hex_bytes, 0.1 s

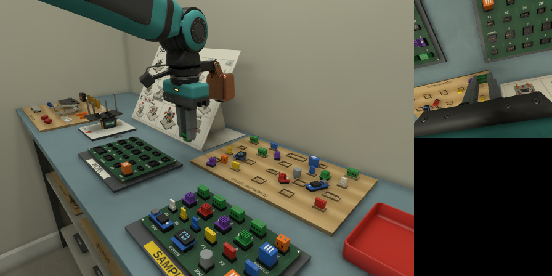R -48 221 573, 1 100 0, -67 1 74, 20. Camera 313, 0 38 93, 100 0 0

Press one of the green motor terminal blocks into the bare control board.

8618DE8397FE80880EFFF
